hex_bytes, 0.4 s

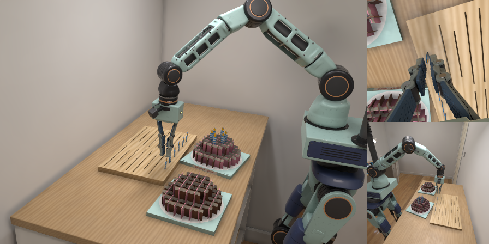R -27 573 1139, 0 100 1, -95 -1 31, 10. Base. Camera 669, 2 37 93, 100 -6 0

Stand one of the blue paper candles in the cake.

8107E786E800800800ED6800800800
